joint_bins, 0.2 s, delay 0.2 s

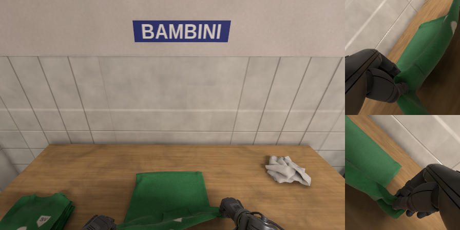R joints 24 52 -58 110 1 -44 66, 502 -192 874, 26 9 -96, 95 14 27, 0, tips 14 37 105, 19 46 107, 3 39 106, -11 38 102, -23 40 92. L joints 76 71 -123 131 -14 -38 88, 405 196 925, 25 -8 -96, -84 48 -26, 0, tips 11 -44 100, 15 -50 106, 3 -46 104, -11 -42 102, -23 -44 92. Torso joints 816. Base. Head 0 30. Camera 143 0 1511, 87 0 -50, 0 -100 0

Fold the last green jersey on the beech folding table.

124 130 126 130 129 127 129 0 128 128 128 128 128 128 128 128 128 128 128 128 128 128 128 111 124 129 124 114 120 141 0 128 128 128 128 128 128 128 128 128 128 128 128 128 128 128 128 128 128 128 128 128
